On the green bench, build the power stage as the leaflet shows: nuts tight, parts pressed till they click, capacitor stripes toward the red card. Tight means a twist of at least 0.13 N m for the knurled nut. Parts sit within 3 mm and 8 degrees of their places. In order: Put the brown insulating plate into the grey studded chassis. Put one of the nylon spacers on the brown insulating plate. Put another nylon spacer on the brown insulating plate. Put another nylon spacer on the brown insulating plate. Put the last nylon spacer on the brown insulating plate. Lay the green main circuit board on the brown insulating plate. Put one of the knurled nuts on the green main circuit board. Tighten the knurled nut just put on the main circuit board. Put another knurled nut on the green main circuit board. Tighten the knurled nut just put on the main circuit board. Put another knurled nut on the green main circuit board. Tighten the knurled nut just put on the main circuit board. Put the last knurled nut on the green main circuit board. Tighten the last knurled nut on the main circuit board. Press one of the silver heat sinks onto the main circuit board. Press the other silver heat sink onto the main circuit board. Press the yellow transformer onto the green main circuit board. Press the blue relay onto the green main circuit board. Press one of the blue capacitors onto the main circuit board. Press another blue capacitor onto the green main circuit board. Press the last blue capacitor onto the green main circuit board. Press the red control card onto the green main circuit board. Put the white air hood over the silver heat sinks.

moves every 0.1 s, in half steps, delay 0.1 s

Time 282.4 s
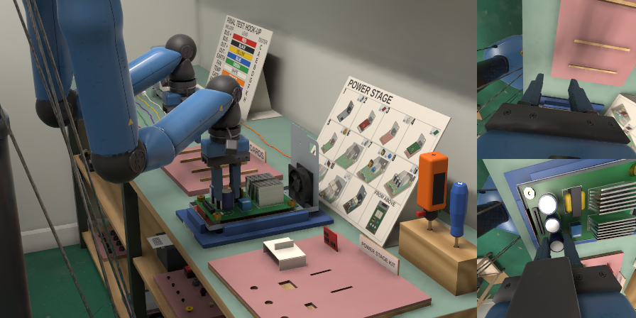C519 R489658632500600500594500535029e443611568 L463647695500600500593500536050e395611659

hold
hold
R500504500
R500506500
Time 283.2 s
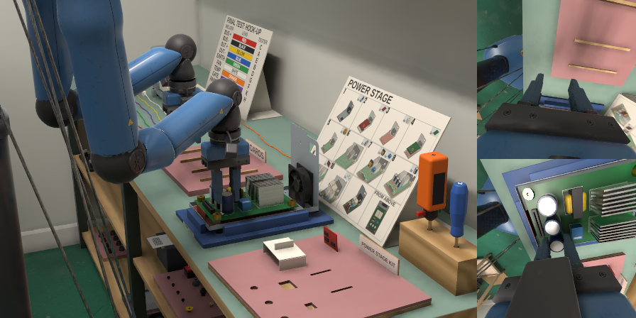C519 R489660632499600500594500535029e443611568 L463647695500600500593500536050e395611659

R500510500
R500510500
R500514500
R500518500
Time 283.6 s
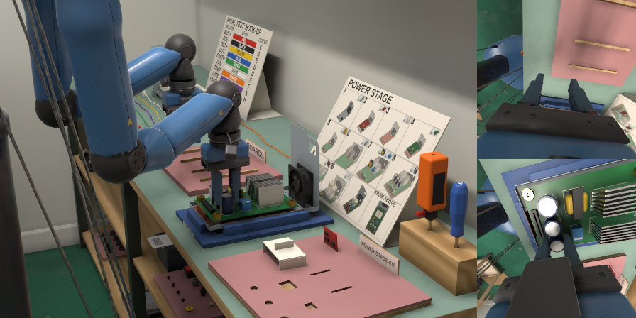C519 R489661632500600500594500535029e443611568 L463647695500600500593500536050e395611659

R500520500500498500500
R501522498
hold
R501520498
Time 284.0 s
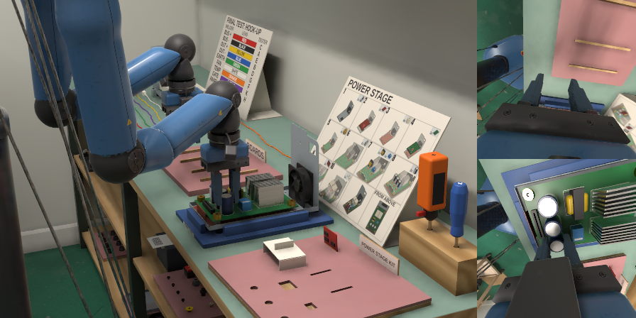C519 R488661632500600500594500535029e443611568 L462647695500600500593500536050e395611659

R501512498
R501502498
R501500498
hold
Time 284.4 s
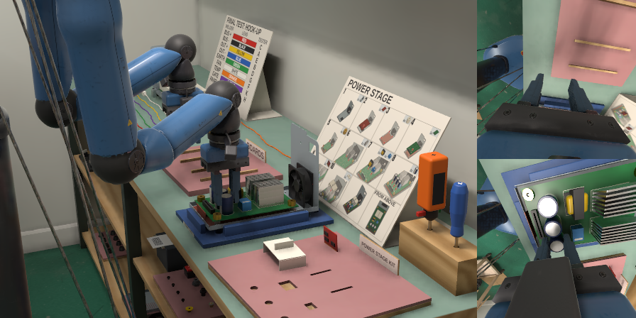C519 R488661632500600500594500535029e443611567 L463647695500600500593500536050e395611659

hold
R500500500500500500510
R500500500500500500506
hold
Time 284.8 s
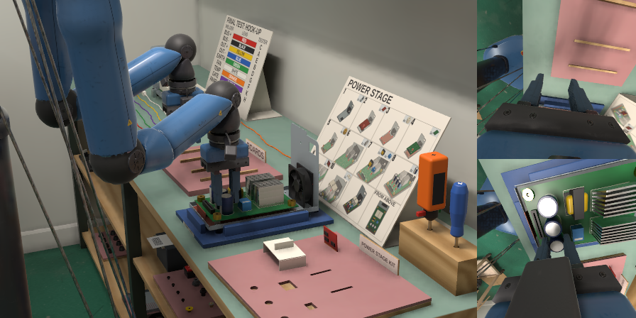C519 R488661632500600500594500535029e442611567 L463647695500600500593500536050e395611659

hold
R500498500
R500480500
R504464498
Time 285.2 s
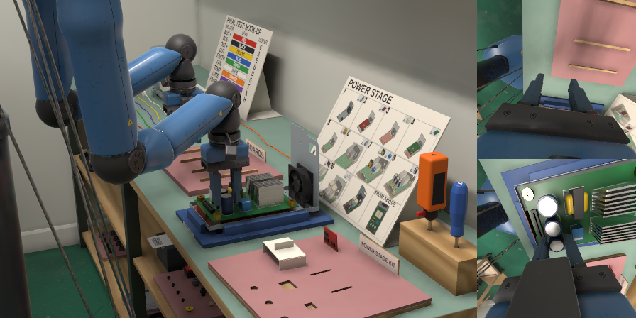C519 R488660632500600500594500535035e442611567 L463647695500600500593500536050e395611659

R527466485
R553476470500498500500
R580488455500496500500
R599496443500496500480
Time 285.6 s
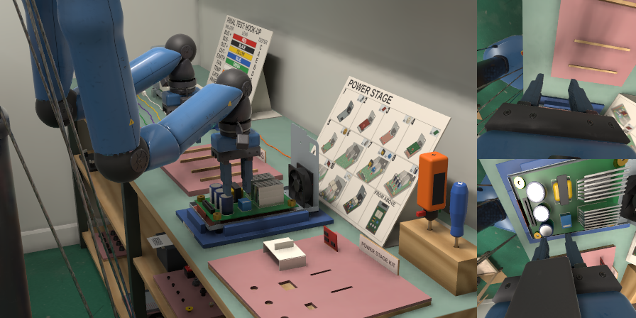C519 R497654628500600501593500536035e444611568 L463647695500600500593500536050e395611659

R606498437498496499500
R607500436498496499500
R609500437498496499500
R607502439498496499500
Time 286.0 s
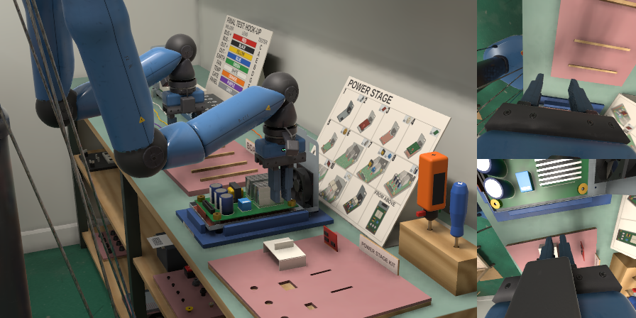C519 R523654612500600500592500539015e456609571 L463647695500600500593500536050e395611659

R599512443498496499500
R587526448
R556540467
R524544485500498497500
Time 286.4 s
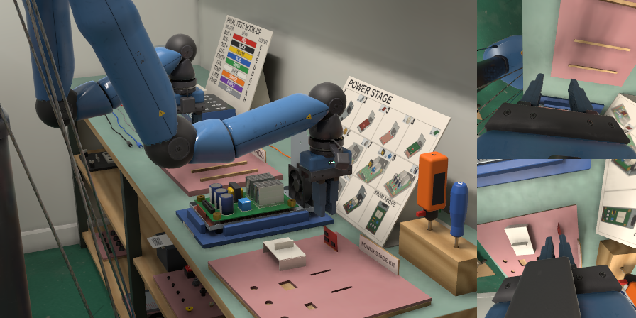C519 R541659602499600500591501541015e467605572 L463647695500600500593500536050e395611659

R508528496
hold
R499500502
R499500502500500500500
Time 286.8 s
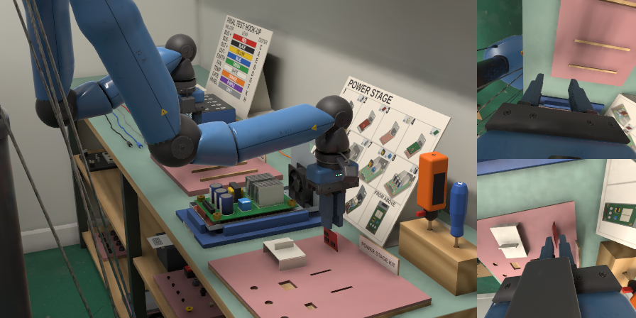C519 R542663601500600500591500542015e468605572 L463647695500600500593500536050e395611659

R500502500
R500516500500502500500
R500526500500504500486
R498518499
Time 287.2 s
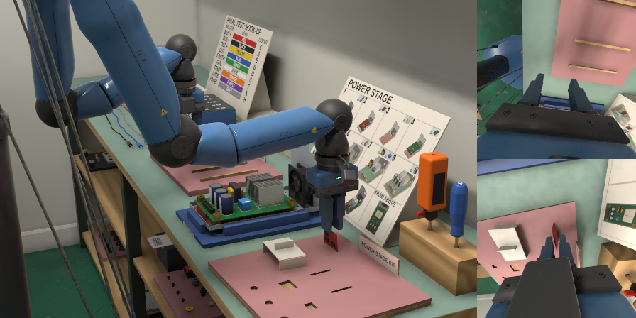C519 R542665601500600500591500541015e468605572 L463647695500600500593500536050e395611659

hold
R500500500
hold
hold
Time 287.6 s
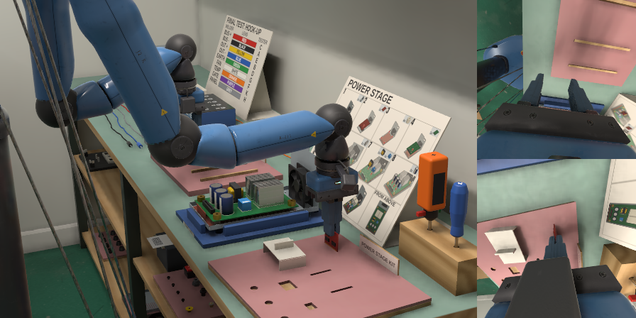C519 R542667601500600500592500540001e468605572 L463647695500600500593500536050e395611659

R500498500
R500488500
R500474500
R500452500
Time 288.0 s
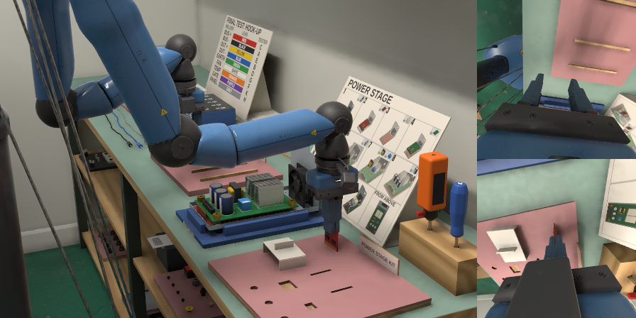C519 R542665601500600500592500540001e468605572 L463647695500600500593500536050e395611659

R499430502
R492408504
R479400511500502500500
R448428528
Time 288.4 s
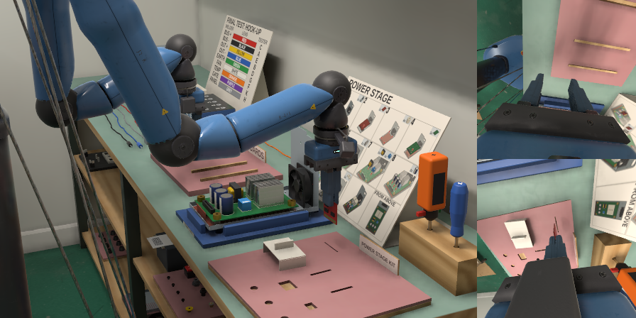C519 R540645602501600500592499540001e468605573 L463647695500600500593500536050e395611659

R416468547499502502500
R398498558
R393512561500502503500
R391516560
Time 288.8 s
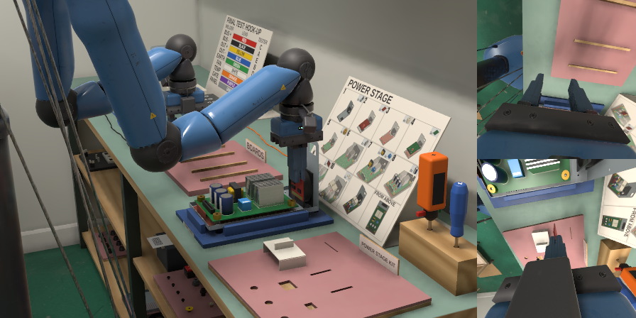C519 R520642614500600500592500538001e456608573 L463647695500600500593500536050e395611659

R393512561500502500500
R393510561500502500500
R391508560500502503500
R391506560500502503500
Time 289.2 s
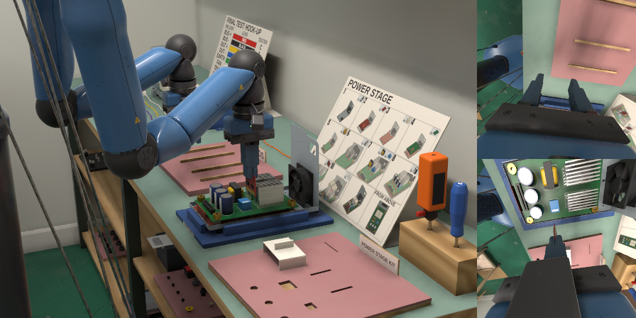C519 R496644627501600499593500537001e446610570 L463647695500600500593500536050e395611659

R398506558502502501500
R424514543502502501500
R455526526
R480540510
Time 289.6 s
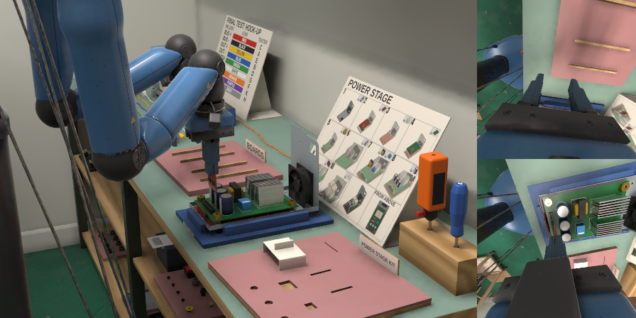C519 R480646637501600500593499536001e443610570 L463647695500600500593500536050e395611659

R493546502
R500530500
R500510500
hold
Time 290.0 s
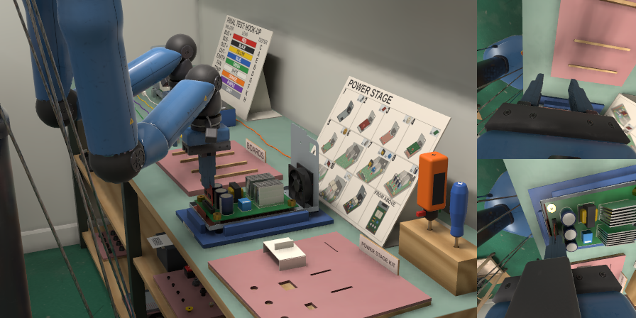C519 R479653637500600500593500536001e442611568 L463647695500600500593500536050e395611659

hold
hold
R500502500
R500506500500502500500
R498508499
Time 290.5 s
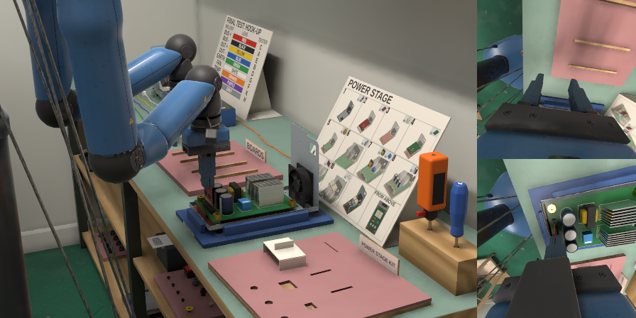C519 R478654637500600500593500536001e442611568 L463647695500600500593500536050e395611659

R498508499
R500508500
R500508500
R500510500
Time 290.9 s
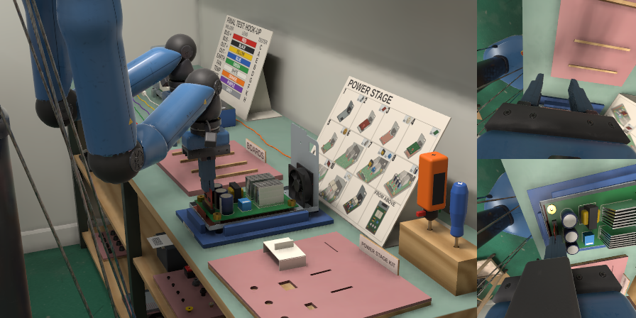C519 R478656637500600500594500535001e442611568 L463647695500600500593500536050e395611659

R500512500
R500514500
R500516500
R500516500
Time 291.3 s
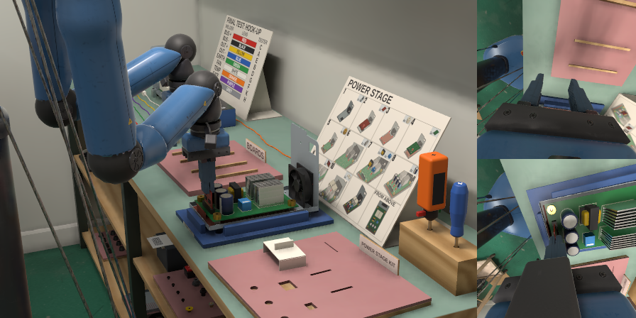C519 R478657637500600500594500535001e441611568 L463647695500600500593500536050e395611659

R500514500
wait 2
R498506499
R498500499
R500498500
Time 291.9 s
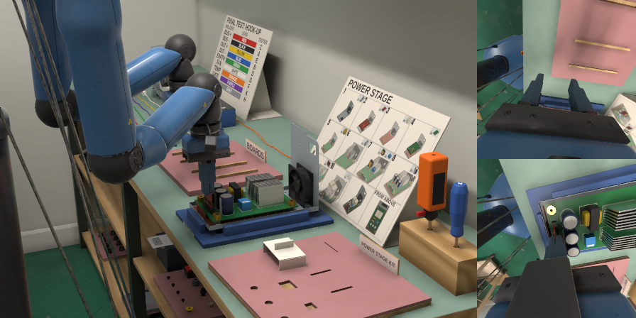C519 R478657637500600500594500535001e441611568 L463647695500600500593500536050e395611659

hold
hold
hold
hold
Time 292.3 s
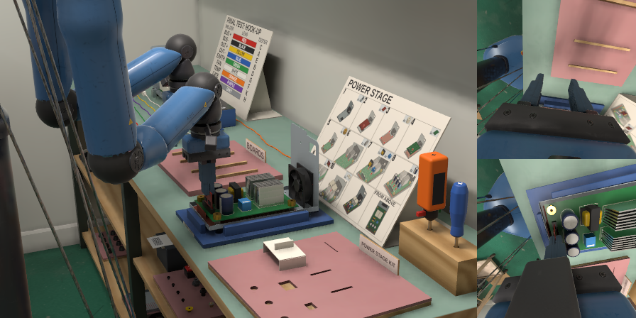C519 R478657637500600500594500535001e441611568 L463647695500600500593500536050e395611659

R500498500500500500510
R500498500500500500508
hold
hold
hold
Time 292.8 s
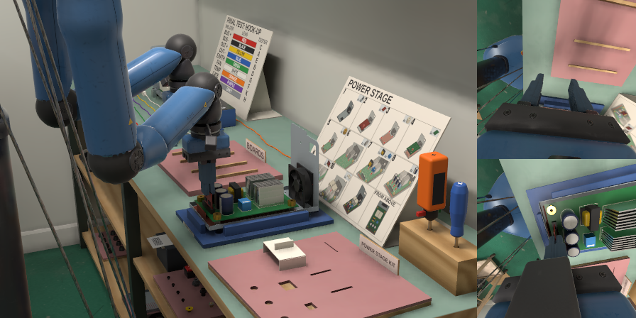C519 R478657637500600500594500535008e441611568 L463647695500600500593500536050e395611659

hold
R498494499
R498482499
R509476489500506500500
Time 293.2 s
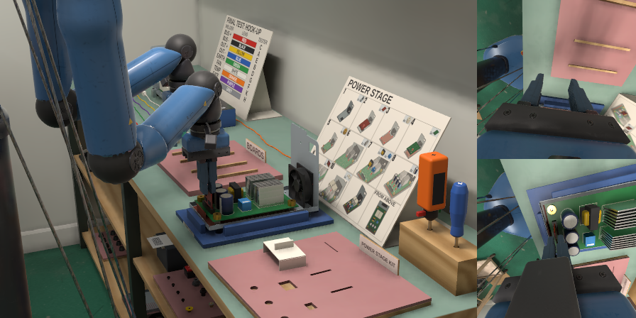C519 R478655637500600500594500535008e441611568 L463647695500600500593500536050e395611659

R523478473500518500500
R541484450500536500500
R555492431500552500500
R564498420500566500510
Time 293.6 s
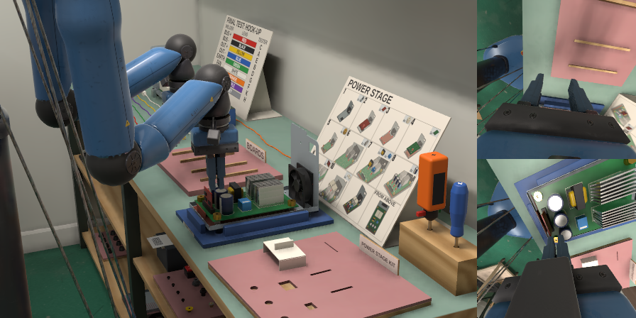C519 R485652629500600500599500515008e441611566 L463647695500600500593500536050e395611659

R567498415500576500500
R567500415498580499500
R567500415498584499500
R567500415498584499500
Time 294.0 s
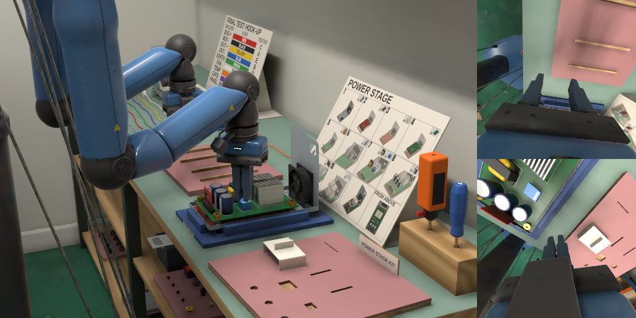C519 R500652611500600501591501458012e439611562 L463647695500600500593500536050e395611659

R570502415498580499500
R564514423498574499500
R551536436498564499500
R534548456497548500500
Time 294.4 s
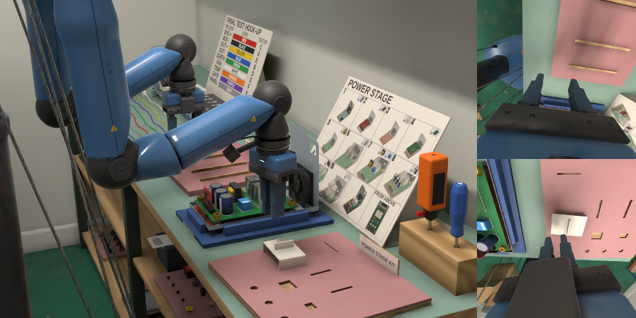C519 R514654593500600501552501415018e441611562 L463647695500600500593500536050e395611659

R516548479498532499500
R506534495498518499500
R501514498
hold
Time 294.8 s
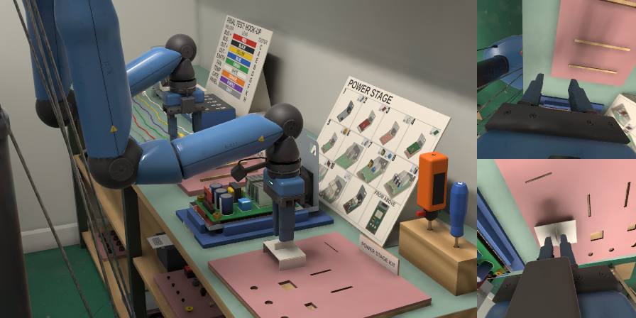C519 R517663589500600500533500405018e443611562 L463647695500600500593500536050e395611659

hold
R500512500
R500522500
R500524500
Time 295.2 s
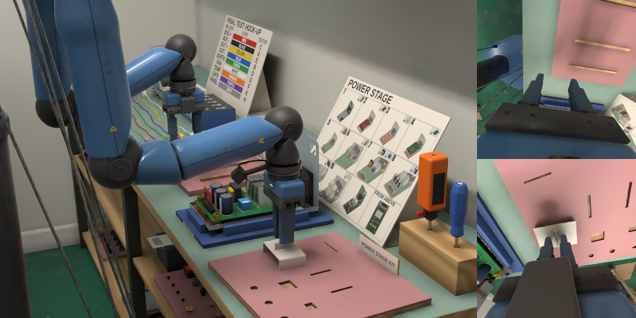C519 R517665589500600500533500406018e442611562 L463647695500600500593500536050e395611659

R500520500501500498483
hold
R500502500
hold
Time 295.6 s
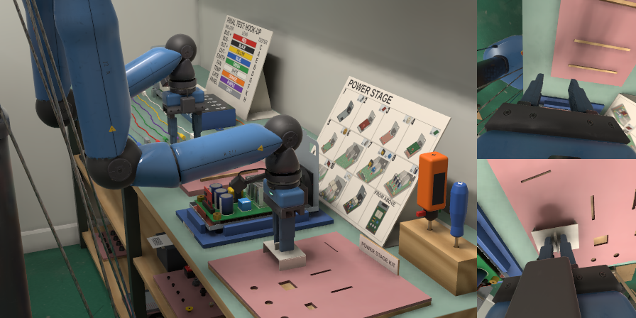C519 R517668589500600500533500406005e442611562 L463647695500600500593500536050e395611659

hold
hold
R500498500
R500494500
R500484500
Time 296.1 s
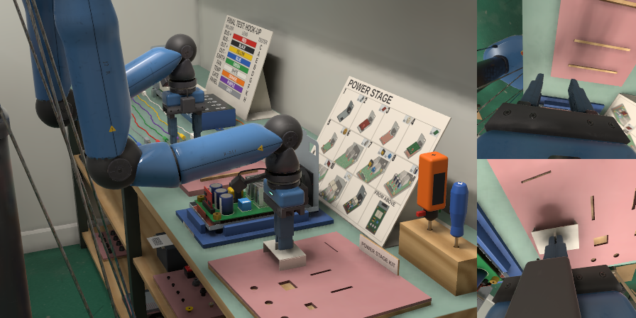C519 R517668589500600500533500406003e442611562 L463647695500600500593500536050e395611659

R499462502
R498440509
R496426532
R492422557
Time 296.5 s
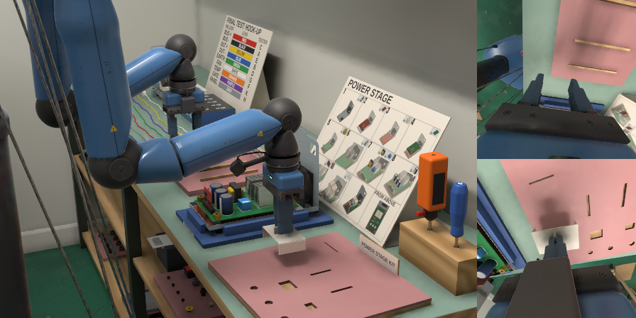C519 R517658591501600500533500406003e442611562 L463647695500600500593500536050e395611659

R490438583500498503500
R488458601
R486476610
R486488613500498500500
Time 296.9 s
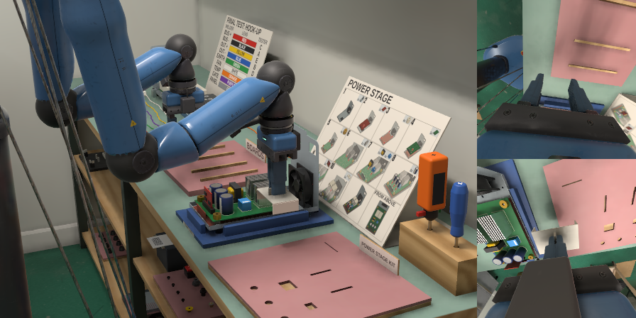C519 R514645613500600500534500406003e451610570 L463647695500600500593500536050e395611659

R485496615
R484500613
R486504607502498501500
R489506597
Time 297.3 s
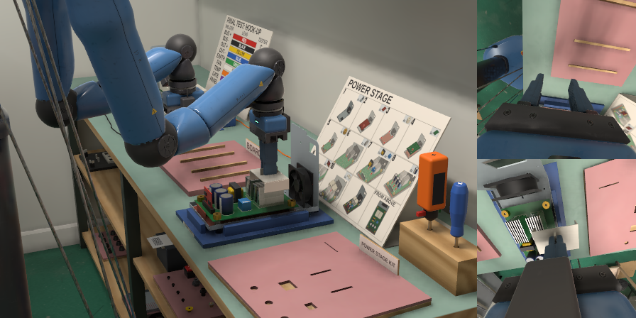C519 R511645637500600499535499406003e458606582 L463647695500600500593500536050e395611659

R491510574
R494514548
R496510525
hold
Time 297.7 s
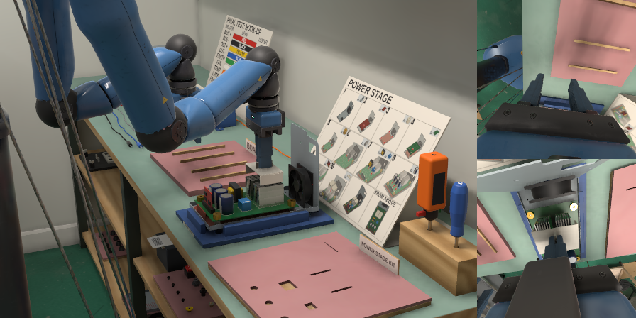C519 R510647649500600499535500406003e460604589 L463647695500600500593500536050e395611659

hold
hold
R500504500
R500508500
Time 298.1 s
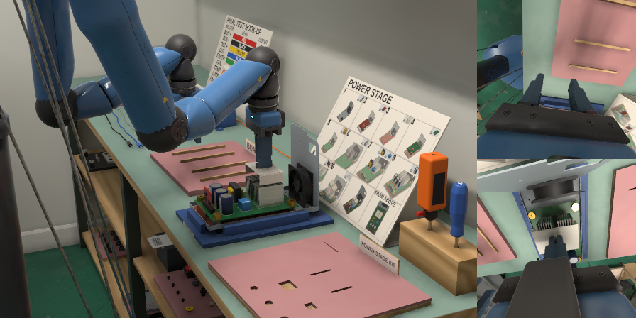C519 R510647649500600500535500406003e460604588 L463647695500600500593500536050e395611659

R500510497
R500510497
R500510500
R500510500
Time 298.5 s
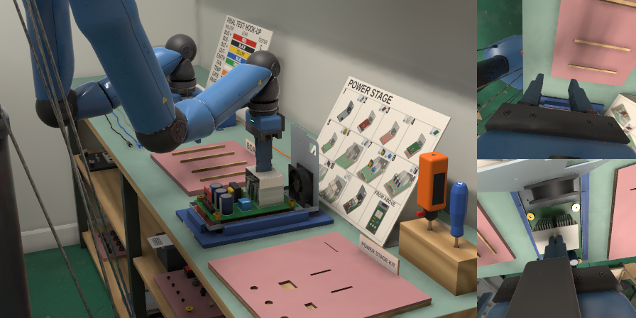C519 R510649649500600500535500406003e460604588 L463647695500600500593500536050e395611659

R500510500
R500510500
R500510500
R500510500
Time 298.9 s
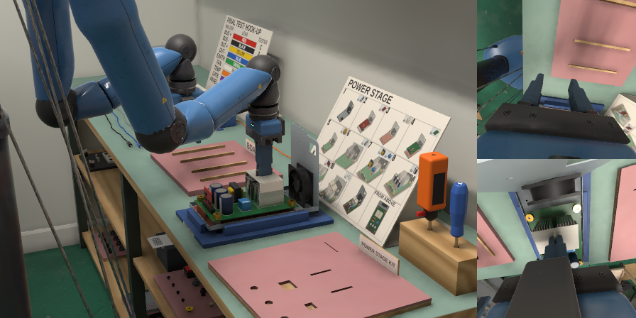C519 R510652649500600500535500406003e460604588 L463647695500600500593500536050e395611659

R500510500
R500510500
R500506500
R500502500
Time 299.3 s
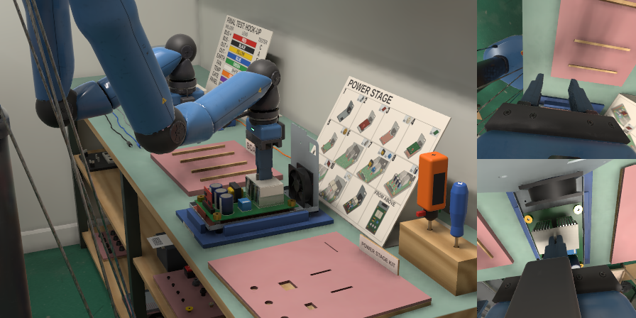C519 R510654649500600500535500406003e460604588 L463647695500600500593500536050e395611659

hold
hold
R500502500500500500517
hold
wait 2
